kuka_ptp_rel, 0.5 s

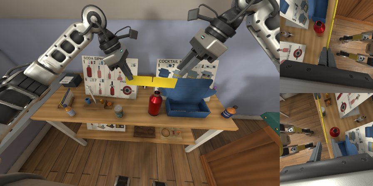R joints 78 38 -49 100 -81 101 -27, 440 -110 380, 1 44 -90, 100 0 1, 30. L joints 70 34 -49 102 -89 100 -27, 439 87 330, 0 -42 -91, -100 0 0, 2. Torso joints 452. Base. Camera 120 9 567, 69 8 -72, 11 -99 0

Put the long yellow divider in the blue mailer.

R: PTP_REL {A1 -3.97, A2 -0.84, A3 -2.25, A4 2.39, A5 -3.73, A6 -4.09, A7 0.52}
L: GRIP(0.0)
